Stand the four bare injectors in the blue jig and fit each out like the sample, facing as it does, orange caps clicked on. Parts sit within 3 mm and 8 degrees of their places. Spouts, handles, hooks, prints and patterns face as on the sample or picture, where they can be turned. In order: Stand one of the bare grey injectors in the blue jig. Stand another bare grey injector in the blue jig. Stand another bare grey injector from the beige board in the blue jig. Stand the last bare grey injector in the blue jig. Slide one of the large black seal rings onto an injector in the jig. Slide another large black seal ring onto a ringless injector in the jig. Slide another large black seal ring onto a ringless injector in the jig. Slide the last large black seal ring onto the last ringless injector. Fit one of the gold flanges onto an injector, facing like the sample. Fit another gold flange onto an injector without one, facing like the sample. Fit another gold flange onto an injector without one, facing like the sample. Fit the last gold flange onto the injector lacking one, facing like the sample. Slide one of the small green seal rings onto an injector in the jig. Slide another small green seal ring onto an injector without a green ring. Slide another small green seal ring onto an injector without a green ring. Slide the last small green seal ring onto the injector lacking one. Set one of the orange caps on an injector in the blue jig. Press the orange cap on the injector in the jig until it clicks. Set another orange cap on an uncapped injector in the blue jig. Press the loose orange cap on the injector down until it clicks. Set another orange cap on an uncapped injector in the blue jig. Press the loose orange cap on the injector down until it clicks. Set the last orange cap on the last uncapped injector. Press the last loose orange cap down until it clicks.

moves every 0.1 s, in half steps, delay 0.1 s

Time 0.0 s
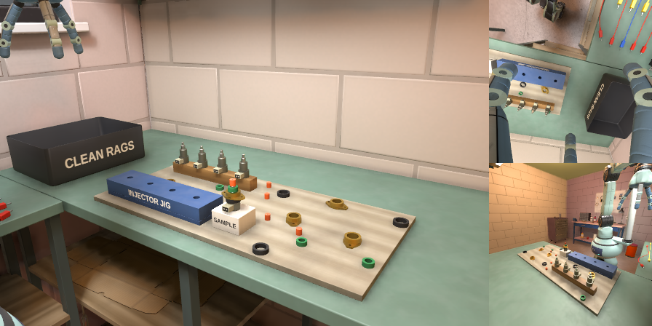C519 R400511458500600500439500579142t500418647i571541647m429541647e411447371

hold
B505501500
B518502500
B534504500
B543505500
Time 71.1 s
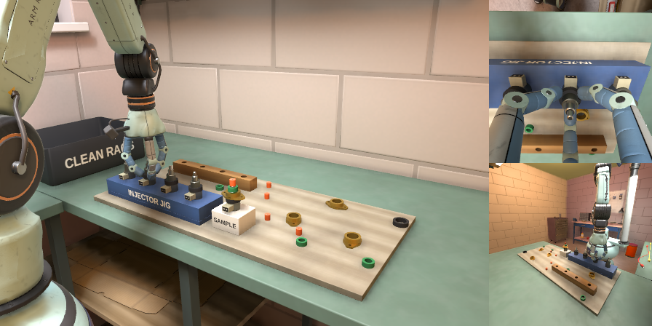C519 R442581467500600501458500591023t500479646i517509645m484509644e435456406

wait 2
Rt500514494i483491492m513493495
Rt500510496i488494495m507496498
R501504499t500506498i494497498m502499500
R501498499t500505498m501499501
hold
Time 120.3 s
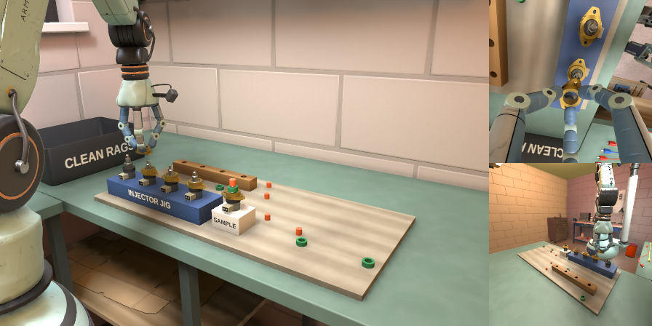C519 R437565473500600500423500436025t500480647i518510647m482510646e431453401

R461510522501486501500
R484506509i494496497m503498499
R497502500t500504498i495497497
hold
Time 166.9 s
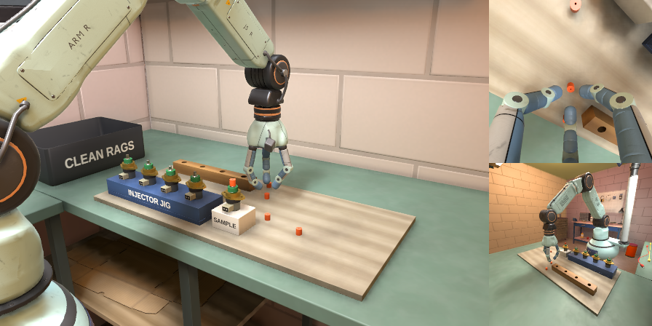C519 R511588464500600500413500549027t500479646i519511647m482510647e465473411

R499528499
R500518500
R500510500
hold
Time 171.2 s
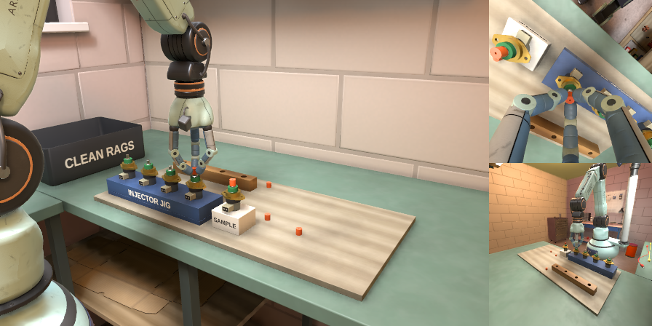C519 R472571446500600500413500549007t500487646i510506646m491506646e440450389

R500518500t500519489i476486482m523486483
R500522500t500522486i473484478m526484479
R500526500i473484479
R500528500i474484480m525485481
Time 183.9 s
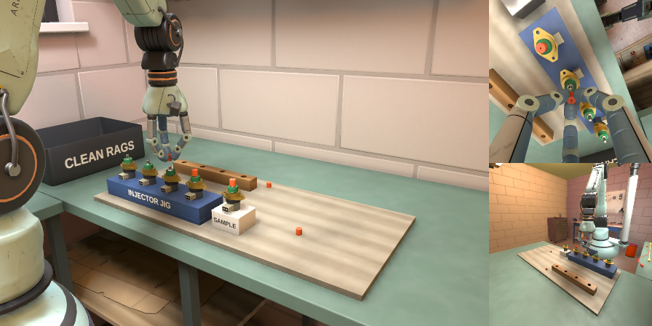C519 R457567456500600500401500510007t500489647i511507647m490506646e436450391

R503520500
R500514500
hold
hold
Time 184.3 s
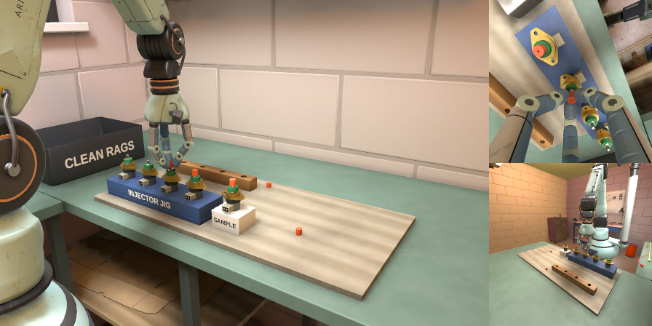C519 R458571456500600500401500510007t500489647i511507647m490506646e437451394

hold
Rt500503498i496497498m504498498
Rt500499500i499500500m501500500
Rt500498500i502501500m498501500
Rt500496500i504502500m496502500
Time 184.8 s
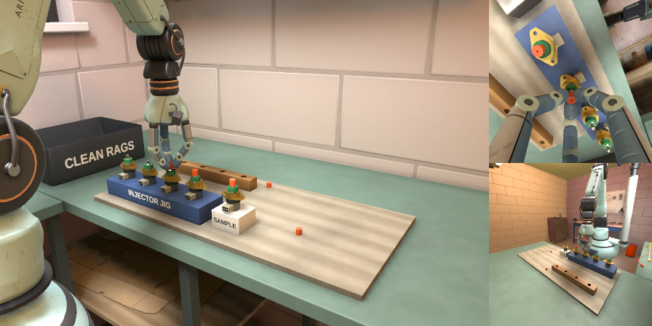C519 R458571456500600500401500510008t500489647i511507647m490506646e437451394

Rt500492500i506503500m494504500
Rt500494500i505502500m495503500
Ri502501500
hold
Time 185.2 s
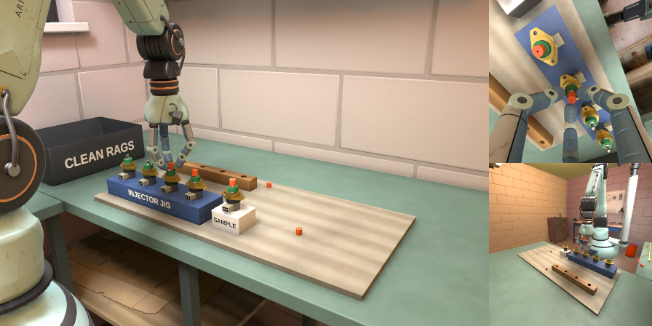C519 R458571456500600500401500510021t500482647i516510647m485509647e437451394

R499494501
R499480501
R499478501
R497488500
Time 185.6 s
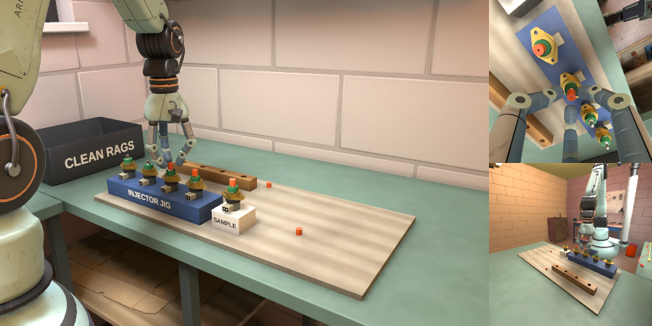C519 R458569457500600500401500510022t500481647i517510647m483510647e436451393

hold
hold
hold
Rt500506500i495497500m504498500
hold
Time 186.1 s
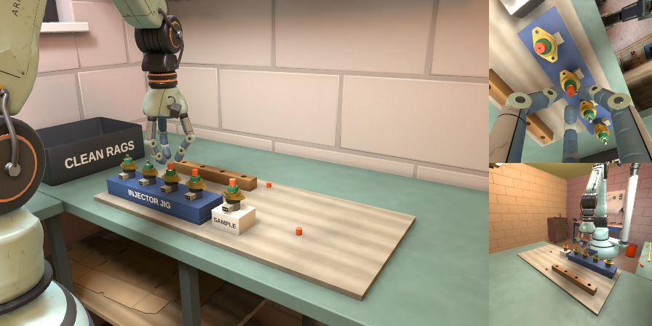C519 R457568457500600500401500510022t500481647i517510647m483510647e436450392

Rt500506500i495497500m504497500
Rt500506500i494497499m504497500
Rt500505500i495497500m504497500
Rt500506500i495497500m505498500
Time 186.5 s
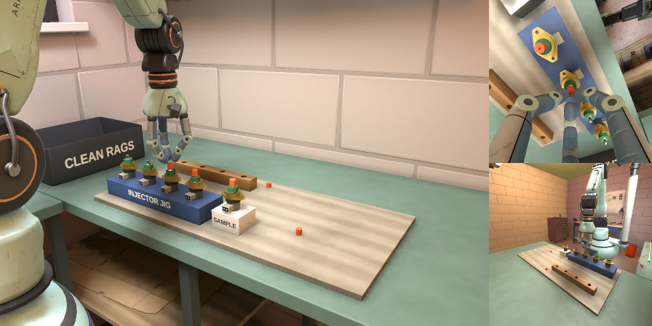C519 R457568457500600500401500510010t500488647i511507647m488507647e436450392

Rt500506500i495497500m505498500
Ri495497500m505497500
R500504500t500503499i496497499m505497500
R500512500t500505497i494496496m505497497
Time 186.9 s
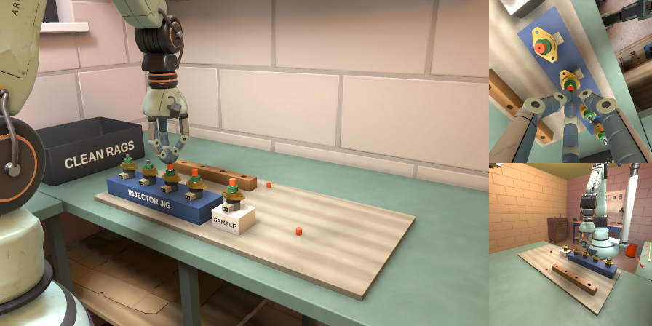C519 R457568457500600500401500510000t500493648i507505648m492505647e436450392

R500518500i494496496m504497497
R500522500i494496496m505497496
R499526501t500506498i493495497m506496497
R500530503t500506498
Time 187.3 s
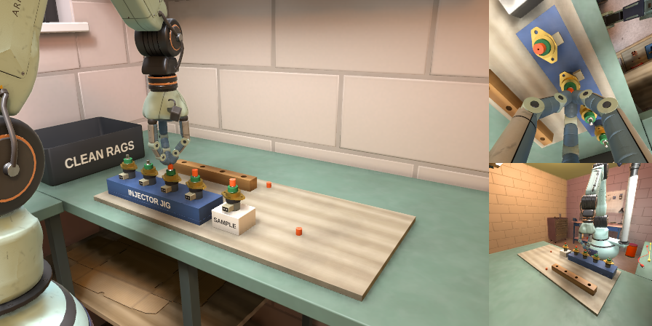C519 R457569456500600500401500510000t500495647i506505647m493505647e436450393

R500530503
R499532501
R499522501
R499506501
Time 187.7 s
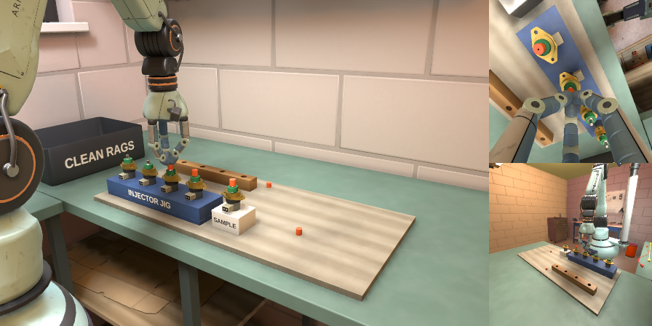C519 R457569456500600501401500510000t500495647i506505647m493505647e436451393

R499498501
R500498500t500505497
Rt500505498i494495497m505497497
hold
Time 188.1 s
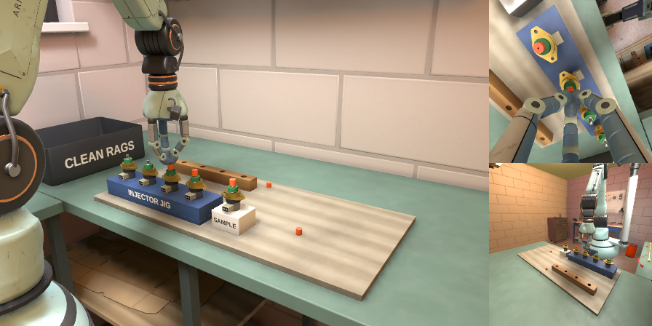C519 R457569457500600500401500510000t500494648i506505648m493505648e436451392

Ri494495496
Rt500505497
Ri495496497
Rt500504498i495496497m504497498
Rt500499499i499498498m501499499
Rt500492499i506502498m495503499
Rt500488499i510505499m491505499
hold
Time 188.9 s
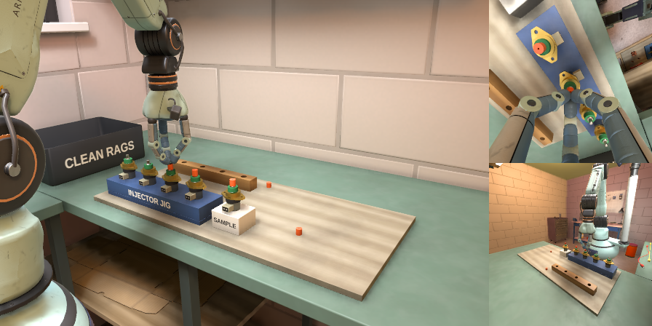C519 R457569457500600500401500510005t500489647i508505646m491505647e436450392

hold
hold
hold
R503498503
R518488508500502500500
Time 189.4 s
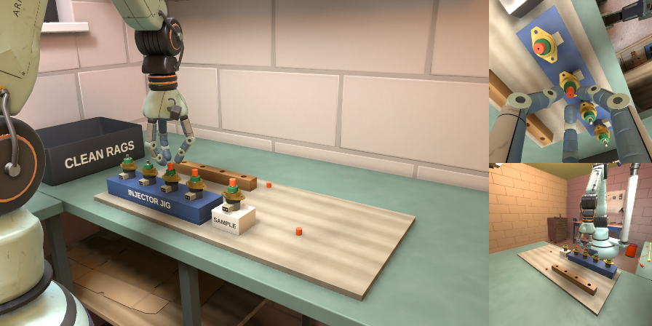C519 R457569457500600500401500510021t500481647i516509647m484509647e436450392

R536484516500504500500
R561492528500506500500
R582504536500508500500
R590514539500510500500
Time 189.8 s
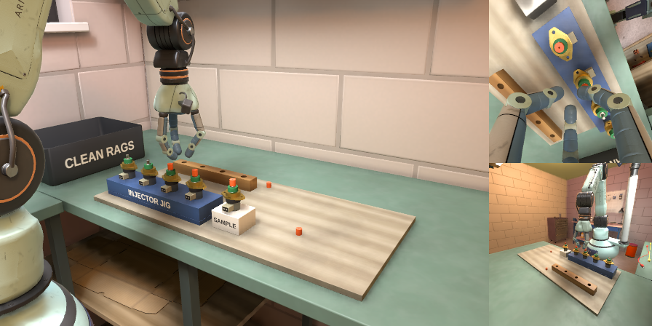C519 R463566459500600500401500512021t500481647i516509647m484509647e439452395

R590518539499510499500
R588522539499510499500
R588524539501510499500
R588526539501508499500
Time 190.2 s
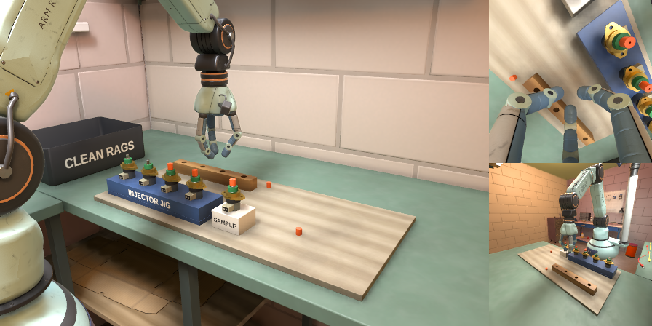C519 R485570469499600499402499521021t500481647i516509647m484509647e449460406

R588528539501508499500
R586534538501510499500
R579538536501510499500
R561540528
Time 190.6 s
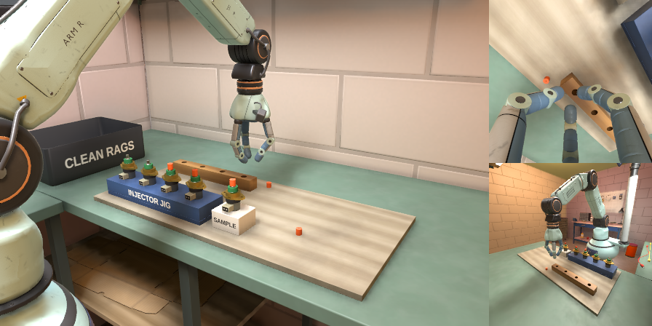C519 R502575476499600499403499526021t500481647i516509647m484509647e460472415

R539536516500504497500
R518522508
hold
hold
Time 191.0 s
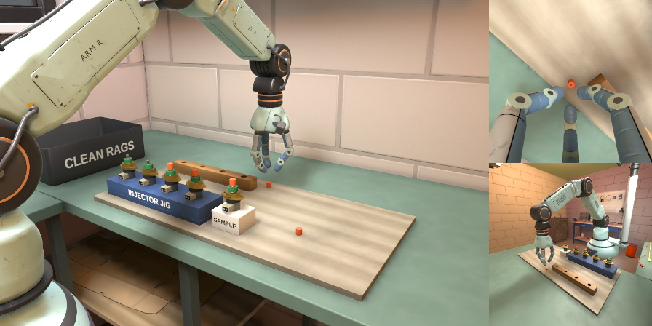C519 R514584481499600499405500531021t500481647i516509647m484509647e466482420

hold
R499518499
R497536500
R497542500
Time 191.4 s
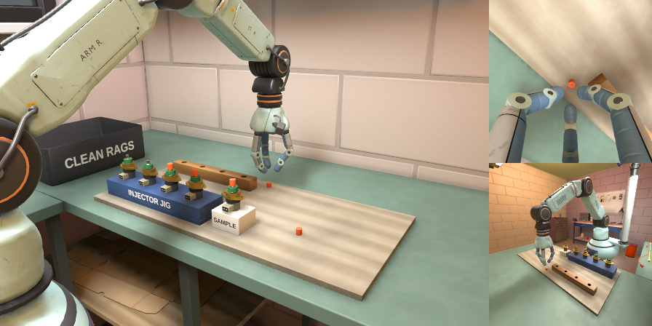C519 R514584481500600500405500531021t500481647i516509647m484509647e466482420

R499538499
R499528499
R499518499
R500508500
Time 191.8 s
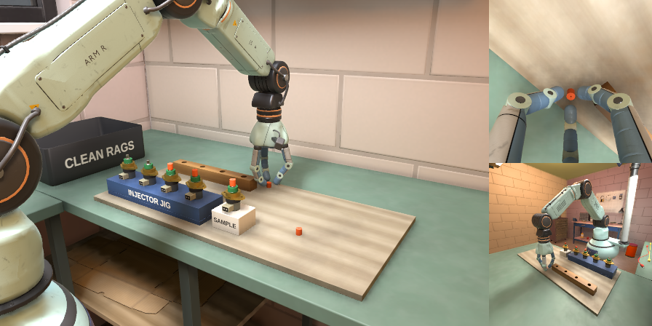C519 R513593481500600500405500531021t500481647i516509647m484509647e468485422

hold
R500500500
hold
Rt500505500i495497500m504498500
hold
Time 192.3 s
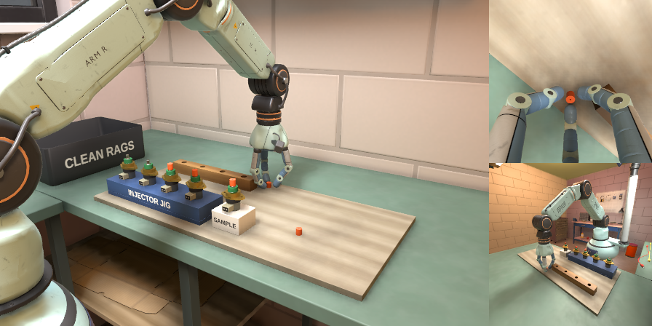C519 R513594481500600500405500531021t500481647i516509647m484509647e468486422

Rt500505500i495497500m504497500
Rt500505500i494497499m505497500
Rt500505500i495497499
Rt500501500i499499500m505497500
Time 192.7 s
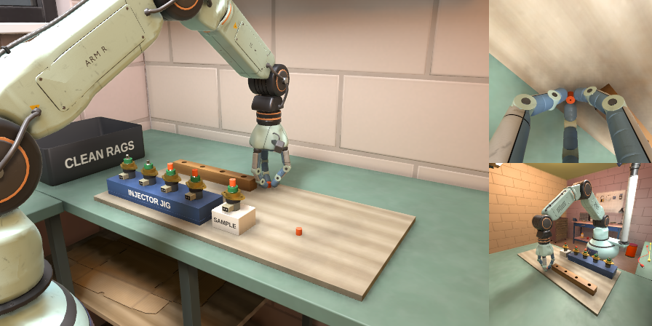C519 R513594481500600500405500531010t500487647i511507647m488507647e468486422

Rt500503498i496497497m504498497
Rt500506496i491494495m508496495
R500496500i491495495
R496476498t500505497i493496496m505497497
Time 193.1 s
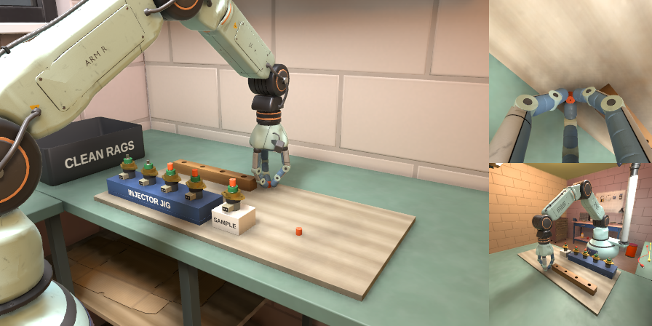C519 R513594481500600500405500531008t500488647i510506647m490506647e468486422

R486452497t500505498
R463436493
R441428489
R423440484
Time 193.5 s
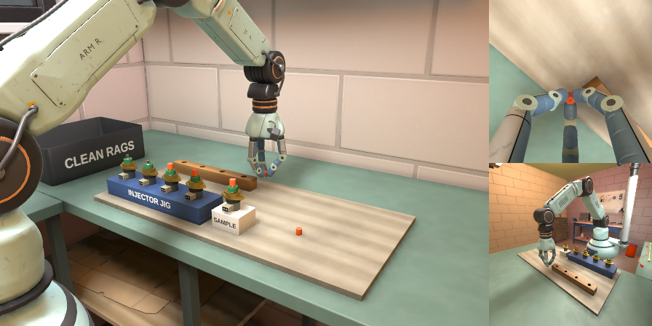C519 R509585480500600500405500531007t500488647i510506647m489506646e464479419

R410454482i493496496m506496496
R402466482t500506497i492495496m507496496
R399474482t500507497m508496496
R399480482i491495495
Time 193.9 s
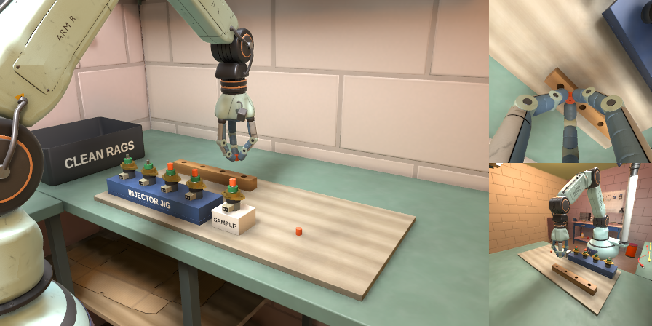C519 R490574477501600500405501531007t500488647i510506647m489506646e453466412

R397484480
R397486480
R399486479
R400486480
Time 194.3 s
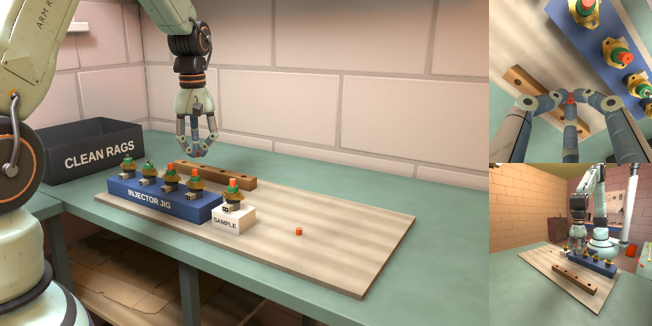C519 R468570472501600500405501531007t500489647i510506647m490506646e442458405

R402488482
R416490485
R437492487
R468496494
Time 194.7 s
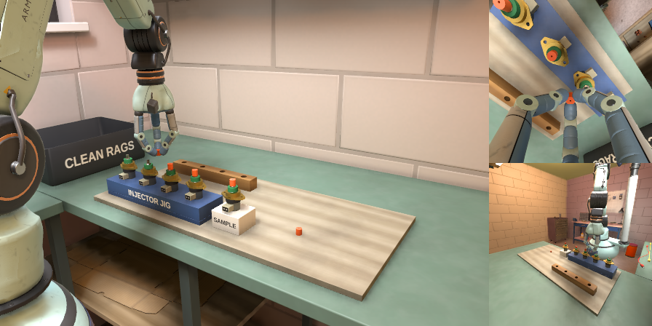C519 R447567468501600500405501531007t500489647i510506647m490506646e434453399

R490498498
hold
hold
R500510500
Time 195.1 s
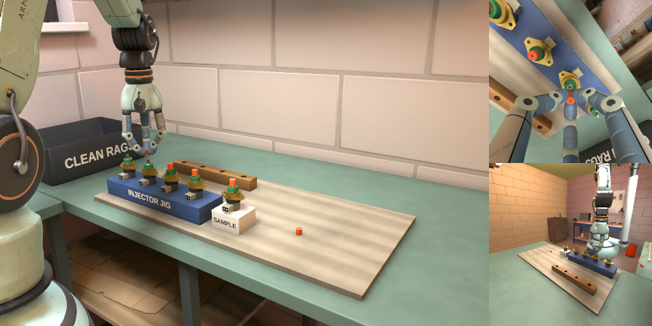C519 R442567467500600500405500531007t500489647i510506647m490506646e433452398

R501518499
R501520499
R500518500
R500512500
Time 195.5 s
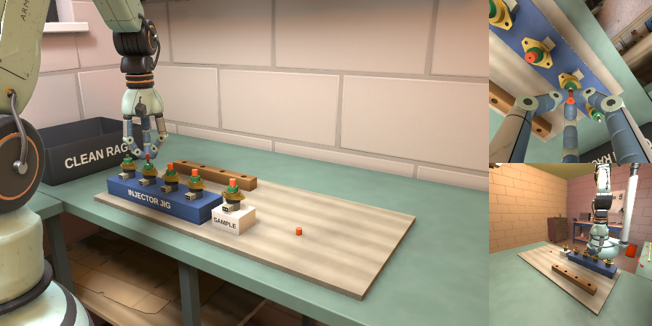C519 R442569467500600500405500531007t500489647i510506647m490506646e433453399

hold
hold
hold
Rt500503498i496497498m504497498
Rt500499500i499500500m501500500
